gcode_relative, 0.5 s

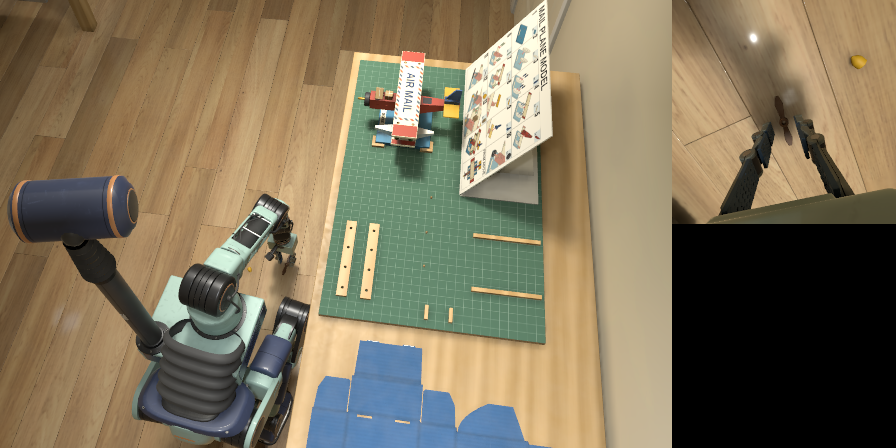R 498 15 40, 0 0 -100, 3 100 0, 36. Base. Camera -475 -480 2176, 48 14 -87, 27 -96 -1

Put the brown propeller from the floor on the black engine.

G91 G1 X0.3 Y0.0 Z-10.7
